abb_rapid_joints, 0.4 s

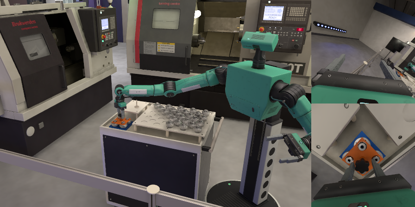R joints 58 44 -18 32 -143 93 152, 652 -707 89, 0 0 -100, 0 100 0, 53. L joints -17 40 43 128 -88 48 -11, 487 452 347, 90 -43 -7, -39 -87 31, 110. Torso joints 703. Base. Camera 1452 994 973, -51 -77 -39, -84 55 0
T_ROB_R: MoveAbsJ [58.1,43.8,-17.8,32.1,-142.5,92.7,152.0], vmax, fine, tool0;
T_ROB_R: g_MoveTo 52.5;
T_ROB_L: MoveAbsJ [-17.1,39.8,42.9,127.6,-87.7,48.4,-11.1], vmax, fine, tool0;
T_ROB_L: g_MoveTo 110.0;
Set_torso [702.5];
Set_base [0.0,0.0,0.0];

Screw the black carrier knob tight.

T_ROB_R: MoveAbsJ [58.8,45.5,-24.6,32.4,-136.3,91.4,104.4], vmax, fine, tool0;
Set_base [-0.1,0.0,0.0];
